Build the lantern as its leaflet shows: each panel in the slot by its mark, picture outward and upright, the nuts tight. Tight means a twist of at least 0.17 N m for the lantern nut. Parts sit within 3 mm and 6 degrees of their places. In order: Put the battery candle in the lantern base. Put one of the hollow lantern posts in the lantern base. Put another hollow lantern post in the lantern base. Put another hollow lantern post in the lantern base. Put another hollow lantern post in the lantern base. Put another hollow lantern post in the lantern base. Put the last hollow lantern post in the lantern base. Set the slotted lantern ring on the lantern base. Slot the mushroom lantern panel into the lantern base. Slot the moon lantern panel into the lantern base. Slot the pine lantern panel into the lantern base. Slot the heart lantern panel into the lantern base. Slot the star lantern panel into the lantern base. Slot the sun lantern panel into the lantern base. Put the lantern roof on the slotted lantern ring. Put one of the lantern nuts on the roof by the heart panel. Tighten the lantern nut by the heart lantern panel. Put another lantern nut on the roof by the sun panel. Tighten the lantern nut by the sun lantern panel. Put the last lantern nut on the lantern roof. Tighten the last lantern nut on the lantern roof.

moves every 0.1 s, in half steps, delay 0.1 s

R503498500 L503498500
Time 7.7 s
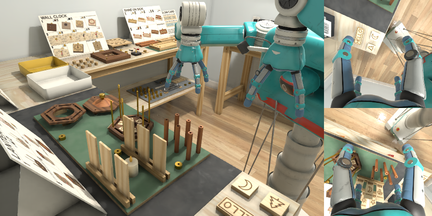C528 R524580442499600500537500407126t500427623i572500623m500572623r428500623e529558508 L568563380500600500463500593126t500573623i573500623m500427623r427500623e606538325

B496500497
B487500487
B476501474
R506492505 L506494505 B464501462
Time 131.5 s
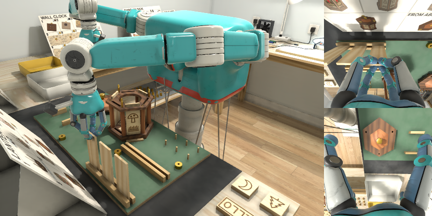C528 R432581495500600500400500500126t500406608i594500609m500592611r406500609e406541561 L455597388500600500400500501005t500509621i510500621m500491621r491500621e527539397

Li464500466r536500466
L501494502t500475480i464500467m500536466r535500467
L501478502
L501456502498502501500t500476481i465500468m500535467r534500468
L503436508498512501500e503462508
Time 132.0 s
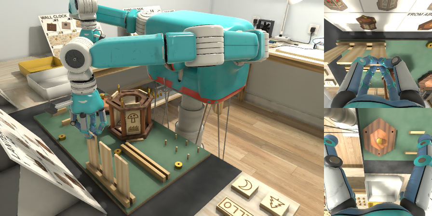C528 R432581495500600500400500500126t500406608i594500609m500592611r406500609e406541561 L455594388500600500400500502005t500509621i510500621m500491622r491500621e527537397

L504426517501528502500t500477482i466500469m500534468r534500470
L508436531500558500500r533500470
L510452545500584500500t500477483m500534469
L510458549500596500500i466500470r533500471
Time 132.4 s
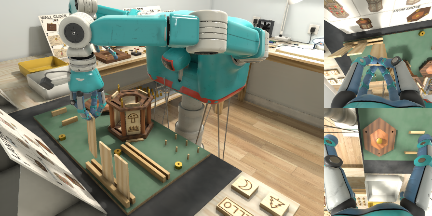C528 R432581495500600500400500500126t500406608i594500609m500592611r406500609e406541561 L456581393500600500406500533005t500509621i510500621m500491622r491500621e529530398

L512460551498598501500
L513460552498598501500
L512460551500598500500
L512460551499598498500
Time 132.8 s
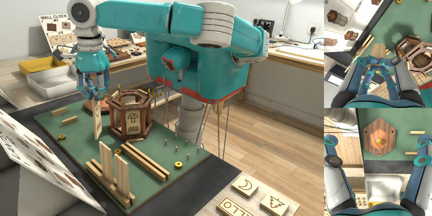C528 R432581495500600500400500500126t500406608i594500609m500592611r406500609e406541561 L459573403499600499452500587005t500509621i510500621m500491622r491500621e532526398

L512460551499598498500t500478484i467500471m500533470r532500472
L512458551500598500500
L512460551498598501500
L512460551497598500500
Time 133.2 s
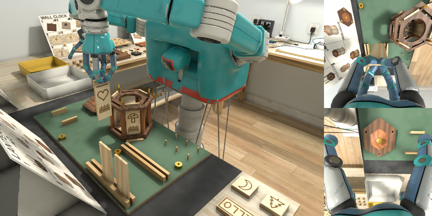C528 R432581495500600500400500500126t500406608i594500609m500592611r406500609e406541561 L461565414498600499523502597005t500509621i510500621m500491622r491500621e532524399

L510460552497598500500e495482513
L511460553499598498500
L513458552499596498500
L512458551497596500500
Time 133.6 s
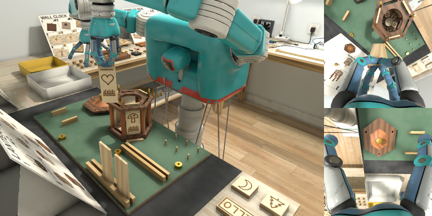C528 R432581495500600500400500500126t500406608i594500609m500592611r406500609e406541561 L463557425497600499582503557005t500509621i510500621m500491622r491500621e531521402

L510464549497592500500
L508494536497568500500
L507522520499540498500
L503522508499516498500
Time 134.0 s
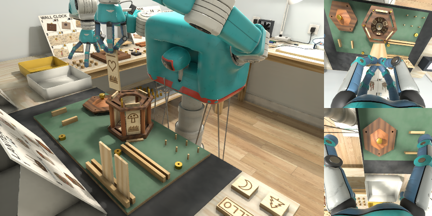C528 R432581495500600500400500500126t500406608i594500609m500592611r406500609e406541561 L465554434497600498600504503005t500509621i510500621m500491622r491500621e529521403

L501506504500504500500
hold
hold
L498518501500502500500m501533470r531501473
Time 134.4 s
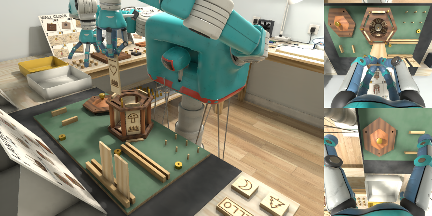C528 R432581495500600500400500500126t500406608i594500609m500592611r406500609e406541561 L465556434497600498600503499005t500509621i510500621m500491622r491500621e529522403

L497540502500504500500
L498542504
L500532503500502500500
L501520502
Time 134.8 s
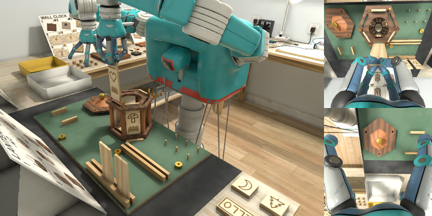C528 R432581495500600500400500500126t500406608i594500609m500592611r406500609e406541561 L464564434497600498600503497005t500509621i510500621m500491622r491500621e528526401

L501512502
L501504502
hold
hold
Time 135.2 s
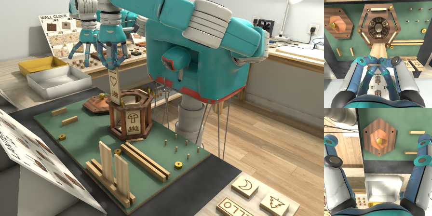C528 R432581495500600500400500500126t500406608i594500609m500592611r406500609e406541561 L464565435497600498600503496005t500509621i510500621m500491622r491500621e528527401

L500484500i467501470m501533470r531501473
L501462502
L501446502
L502450503
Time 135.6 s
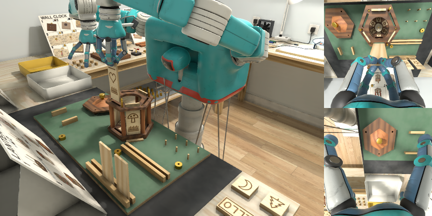C528 R432581495500600500400500500126t500406608i594500609m500592611r406500609e406542561 L464560435497600498600503496005t500509621i510500621m500491622r491500621e528524402

L501468502
hold
hold
hold
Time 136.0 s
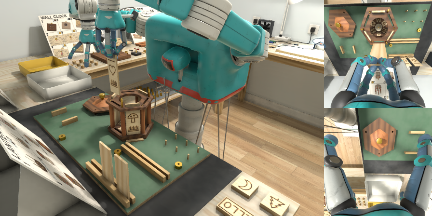C528 R432581495500600500400500500126t500406608i594500609m500592611r406500609e406541561 L464556435497600498600503496005t500509621i510500621m500491622r491500621e528523403

L501516502e504504495
L500538500498502501500
L500540497t500479485m501533470r531501474
L502530499
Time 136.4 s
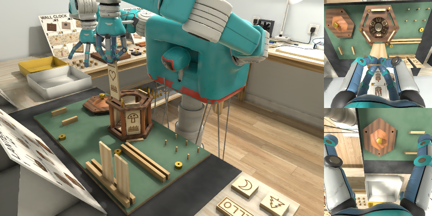C528 R432581495500600500400500500126t500406608i594500609m500592611r406500609e406542561 L464563434497600498600503495005t500509621i510500621m500491622r491500621e528525402

L501518502i467501469m501533470r531501474
L502512503i467501469m501533470r531501474
Li467501469m501533470r531501474
Li467501469m501533470r531501474
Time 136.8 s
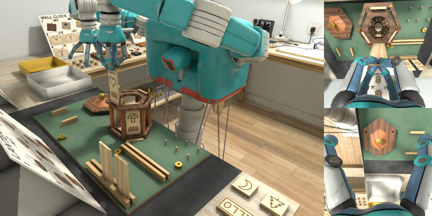C528 R432581495500600500400500500126t500406608i594500609m500592611r406500609e406541561 L464566434497600498600503495005t500509621i510500621m500491622r491500621e528527401

Li467501469m501533470r531501474
Li467501469m501533470r531501474
Li467501469m501533470r531501474
Li467501469m501533470r531501474
L501498502i467501469m501533470r531501474
L501500502i467501469m501533470r531501474
L503510500i466501469m501533470r531501474
L504524499501500502500i466501469m501533470r531501474
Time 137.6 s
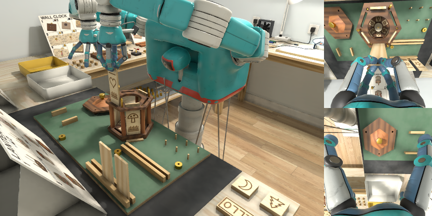C528 R432581495500600500400500500126t500406608i594500609m500592611r406500609e406541561 L464567434497600498600503495005t500509621i510500621m500491622r491500621e528528400

L506538498502500503500i466501469m502533470r531501474
L506550498503500505500i466501469m502533470r531501474
L504556499i466501469m502533470
L503556500i466501469m502533470r531501475
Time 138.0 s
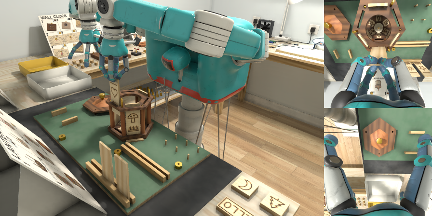C528 R432581495500600500400500500126t500406608i594500609m500592611r406500609e406542561 L465578434494600500600506495005t500509621i510500621m500491622r491500621e530534397

L501554502i466501469m502533470r531501475
L501550502i467501469m502533470r531501475
L501536502t501480486i467501469m502533470r531501475
L501520502t501480486i467501469m502533470r530501475
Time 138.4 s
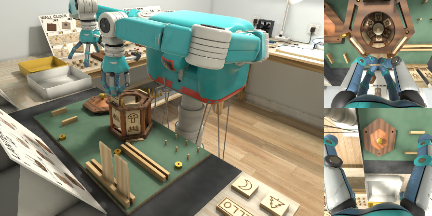C528 R432581495500600500400500500126t500406608i594500609m500592611r406500609e406542561 L465589434494600500600506495005t500509621i510500621m500491622r491500622e529540395

L501508502t501480486i467501469m502533470r530501475
Lt501480486i467501470m502533471r530501475
Lt501480486i467501470m502533471r530501475
Lt501480486i467501470m502533471r530501475
Lt501480486i467501470m502533471r530501475
L501498502i467501470m502533471r530501476
L501500502499500498500i467501470m502533471r530501476
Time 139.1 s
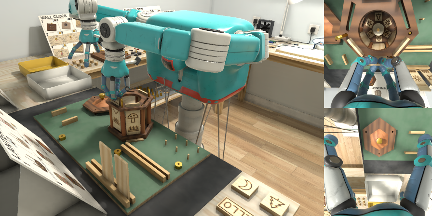C528 R432581495500600500400500500126t500406608i594500609m500592611r406500609e406541561 L465591434494600500600506495005t500509621i510500621m500491622r491500622e529541395

L501504502t501480487i467501470m502533471r530501476
L501506502499500498500t501480487i467501470m502532471r530501476
L501510502i467501470m502532471r529501476
L501510502t501481487i468501471m502532472r529501477
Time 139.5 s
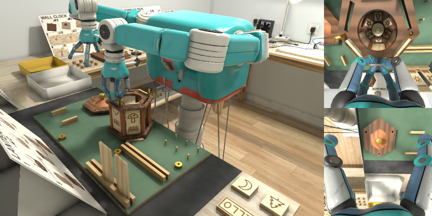C528 R432581495500600500400500500126t500406608i594500609m500592611r406500609e406541561 L465593434495600499600505495005t500509621i510500621m500491622r491500622e529542395

L501508502t501481487i468501472m502531473r528501478
Lt501482488i469501473m502531474r527501479
Lt501482488i469501473m502530474r527501479
Lt501482488i470501474m502530475r527501479
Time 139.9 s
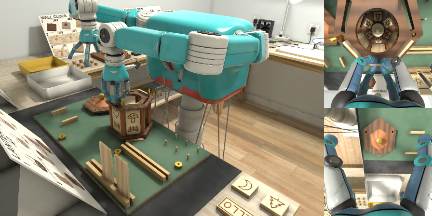C528 R432581495500600500400500500126t500406608i594500609m500592611r406500609e406541561 L465595434495600499600505495005t500509621i510500621m500491622r491500622e529542395

Lt501483488i470501474m502530475r526501480
Lt500491495i483501489m501517489r515501491
Lt500499500i499500500m500501500r501500500
Lt500501500i501500500m500499500r499500500
Lt500502500i503500500m500497500r498500500
Lt500503499i504500499m500497499r497500499
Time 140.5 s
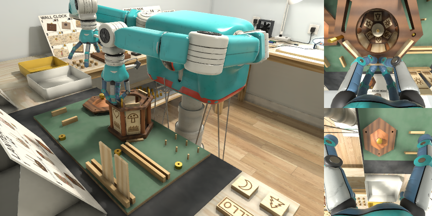C528 R432581495500600500400500500126t500406608i594500609m500592611r406500609e406541561 L465595434495600499600505495009t500512622i512500622m500489623r489500623e528542395

Lt500508500i508500500m500492500r491500500
Lt500510500i509500501m500490500r489500500
Lt500507501i506500502m500493501r492500501
Li503500501
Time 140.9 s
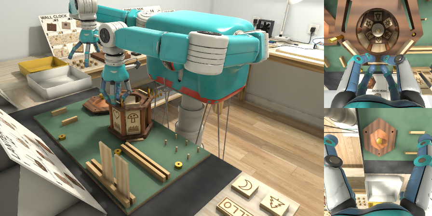C528 R432581495500600500400500500126t500406608i594500609m500592611r406500609e406541561 L465595434495600499600505495026t500520622i519500622m500481622r480500622e529542395

hold
hold
hold
L501488502
L501476502
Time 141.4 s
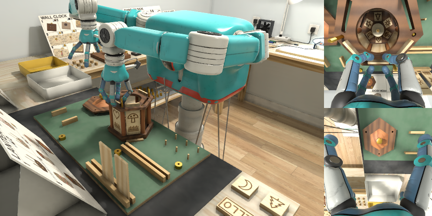C528 R432581495500600500400500500126t500406608i594500609m500592611r406500609e406542561 L465594434495600499600505495030t500522623i521500623m500479623r478500623e529542395

L502456499500488500500
L501436494502462499500
L507440475503436500500e518458497
L515468445503414500500
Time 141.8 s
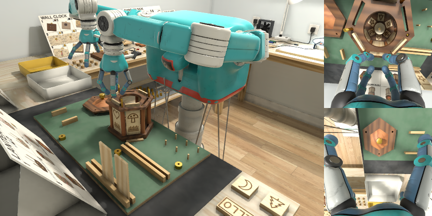C528 R432581495500600500400500500126t500406608i594500609m500592611r406500609e406541561 L465584432496600499598504521030t500522623i521500623m500479623r478500623e530535396

L520490422504400499500
L519498416504396499500
L519498416503394500500
L520498417503396500500
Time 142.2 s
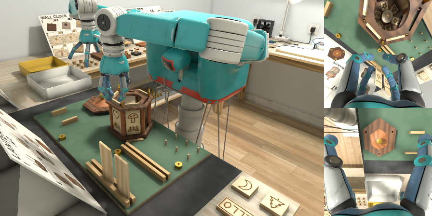C528 R432581495500600500400500500126t500406608i594500609m500592611r406500609e406542561 L469583414497600499556502583030t500522623i521500623m500479623r478500623e539534390

L521498416503396500500
L519498416502396499500
L519498416502396499500
L520498417502396499500
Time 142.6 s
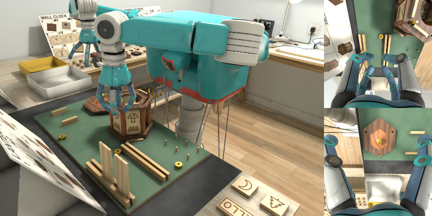C528 R432581495500600500400500500126t500406608i594500609m500592611r406500609e406541561 L472583395498600500481500598030t500522623i521500623m500479623r478500623e546534386

L521498416502396499500e520492493
L520498417500396500500
L518496418500396500500
L520496417500396500500
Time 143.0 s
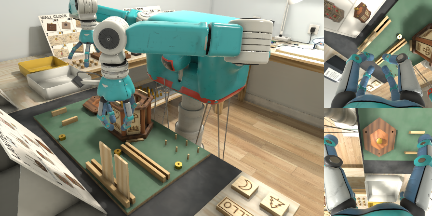C528 R432581495500600500400500500126t500406608i594500609m500592611r406500609e406542561 L476584377499600500417499556030t500522623i521500623m500479623r478500623e549533385

L519498423499408498500
L515498438499426498500
L508496463500452500500
L504496485500478500500
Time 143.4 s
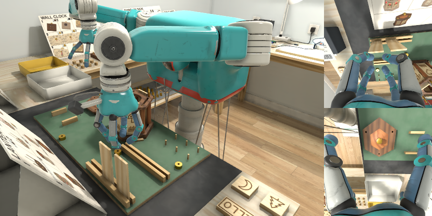C528 R432581495500600500400500500126t500406608i594500609m500592611r406500609e406542561 L479584363500600500400500504030t500522623i521500623m500479623r478500623e549534385

hold
hold
hold
hold
L501516502
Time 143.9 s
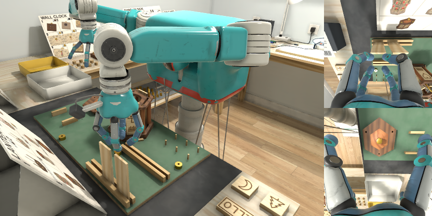C528 R432581495500600500400500500126t500406608i594500609m500592611r406500609e406541561 L479584363500600500400500502030t500522623i521500623m500479623r478500623e549534385

L501534502
L501544502
L501540502
L501534502
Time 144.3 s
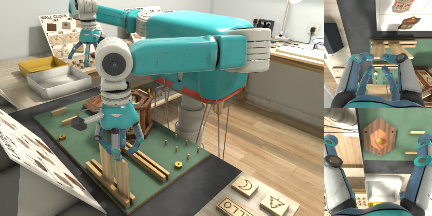C528 R432581495500600500400500500126t500406608i594500609m500592611r406500609e406542561 L479593363500600500400500502030t500522623i521500623m500479623r478500623e549538384

L501528502
L501516502
hold
hold
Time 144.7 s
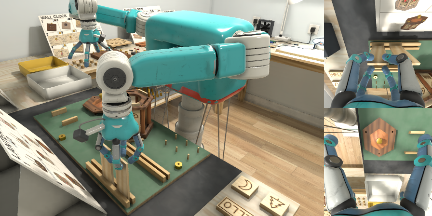C528 R432581495500600500400500500126t500406608i594500609m500592611r406500609e406542561 L479597363500600500400500502030t500522623i521500623m500479623r478500623e549541383

hold
L501496502t500493500i492500500m500508500r508500500
Lt500489500i489500500m500511500r512500500
Lt500489500i490500500m500510500
Lt500492496i487500493m500513493r513500493
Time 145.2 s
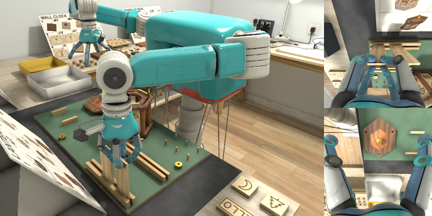C528 R432581495500600500400500500126t500406608i594500609m500592611r406500609e406542561 L479597363500600500400500502012t500513623i513500623m500487623r487500624e549540383

Lt500501500i497500500m500501500r501500500
Lt500492495i487500493m500512493r513500493
Lt500482490i475500484m500524484r525500484
Lt500474481i465500468m500535469r535500469
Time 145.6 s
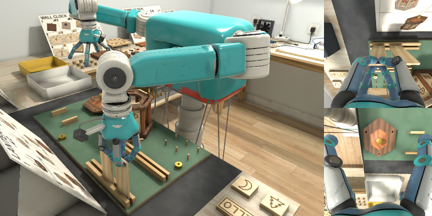C528 R432581495500600500400500500126t500406608i594500609m500592611r406500609e406542561 L479597363500600500400500502007t500510621i510500622m500490622r490500622e549540383

Lt500476482i466500470m500533471r533500471
Lt500479485i468500473m500532474r531500474
Lt500480486i469500475m500530476r530500476
Lt500481487i470500476m500529477r529500477
L501486502i471500477m500529478r528500478
L501468502t500482488m500528479r528500479
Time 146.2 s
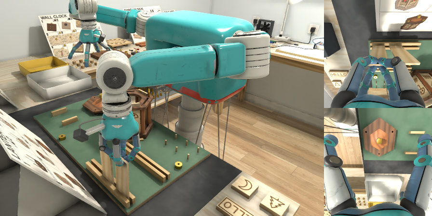C528 R432581495500600500400500500126t500406608i594500609m500592611r406500609e406542561 L479596363500600500400500502005t500509621i510500622m500490622r491500622e549540384

L501444502i472500478r527500479
L501422502m500527479
L501400502m500527480r527500481
L501386502
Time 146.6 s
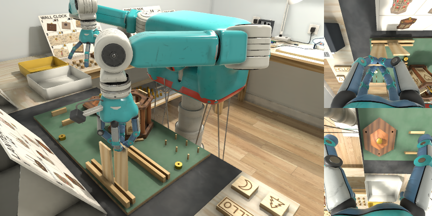C528 R432581495500600500400500500126t500406608i594500609m500592611r406500609e406542561 L479581363500600500400500502005t500509621i510500622m500490622r491500622e548533385

L499382513500496500500
L498386531500490500500t500484489i473500479r526500480
L496408560500482500500t500484490i474500480m500526481r526500481
L494440592502472499500i474500481m500525482r525500481e509456516
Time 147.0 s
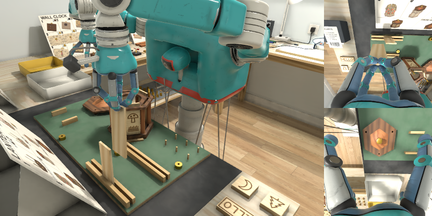C528 R432581495500600500400500500126t500406608i594500609m500592611r406500609e406541561 L478558370499600500400499494005t500509621i509500622m500490622r491500622e546523390

L494468612502466499500t500485490
L493480621502462499500i475500481r525500482
L491484622502462499500t500485491i475500482m500524483r524500483
L490484620502462499500
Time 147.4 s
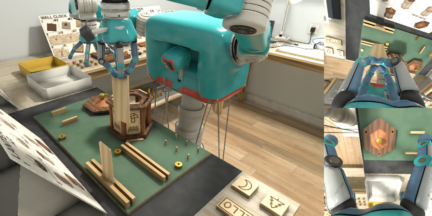C528 R432581495500600500400500500126t500406608i594500609m500592611r406500609e406541561 L477553395500600501405500468005t500509621i509500622m500490622r491500622e548516393

L491484622503460500500
L492486623503460500500t500486491i476500483m500523484r523500483
L493486621502462499500i477500483
L491484622502462499500m500522485r522500484e472466544
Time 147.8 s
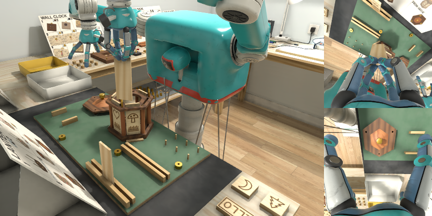C528 R432581495500600500400500500126t500406608i594500609m500592611r406500609e406541561 L475551421500600502418501443005t500509622i509500622m500490622r491500622e543510399

L491484622503460498500t500487492i477500484e470464551
L491484622503460498500
L491488619502462499500
L494498615502464499500
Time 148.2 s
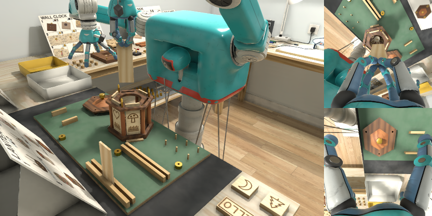C528 R432581495500600500400500500126t500406608i594500609m500592611r406500609e406542561 L473549447501600503438503422005t500509622i509500622m500490622r491500622e536503411

L495516587502472499500
L497540541
L499540508501496502500
L502520499
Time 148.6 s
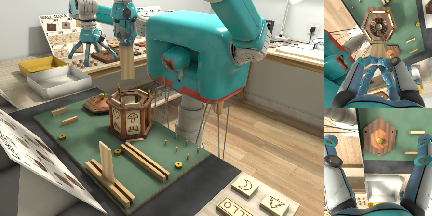C528 R432581495500600500400500500126t500406608i594500609m500592611r406500609e406542561 L472556458501600504448504414005t500509622i509500622m500490622r491500622e532503416

L503502500
hold
hold
L500518497500504500500
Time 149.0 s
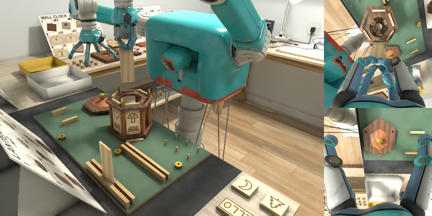C528 R432581495500600500400500500126t500406608i594500609m500592611r406500609e406542561 L472556458500600504448504414005t500509622i509500622m500490622r491500622e532503415

L499540496500506500500
L499542496
L500530500
L501520502
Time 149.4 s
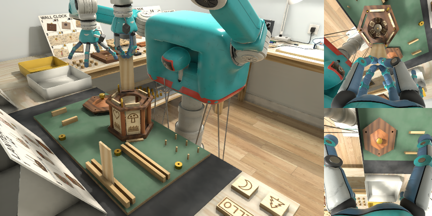C528 R432581495500600500400500500126t500406608i594500609m500592611r406500609e406542561 L472565458501600504446504416005t500509622i509500622m500490622r491500622e531506413

L501512502
L503504500
hold
L501496502
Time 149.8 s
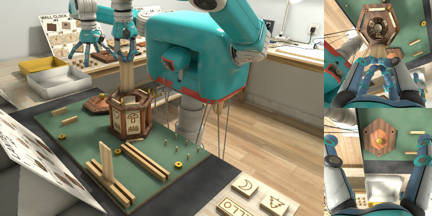C528 R432581495500600500400500500126t500406608i594500609m500592611r406500609e406542561 L472567458501600504446504416005t500509622i509500622m500490622r491500622e530507413

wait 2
L501500502
L501504502
L504516502
L504530502498502501500
